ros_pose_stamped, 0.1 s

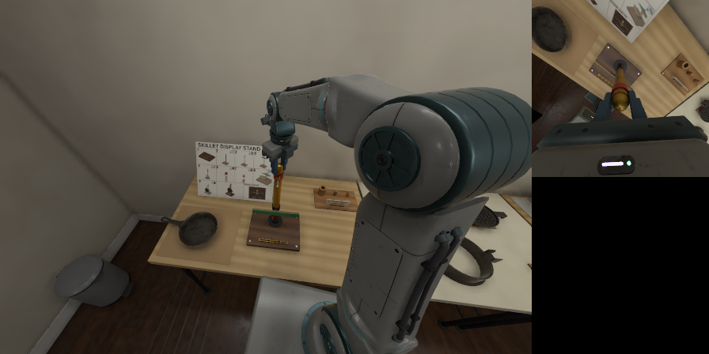R 456 222 369, 1 0 -100, 77 -64 0, 29. Base. Camera 3 168 792, 68 15 -71, 22 -98 0
pose: {position: {x: 0.4561, y: 0.2225, z: 0.3692}, orientation: {x: 0.905, y: 0.425, z: 0.003, w: 0.000}}
gripper: {position: 0.0294}
base: {forward: 0.0000, left: 0.0000, turn_left: 0.000}

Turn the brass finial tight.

pose: {position: {x: 0.4561, y: 0.2227, z: 0.3691}, orientation: {x: 0.905, y: 0.425, z: 0.002, w: 0.005}}
gripper: {position: 0.0444}
base: {forward: 0.0001, left: 0.0001, turn_left: 0.000}
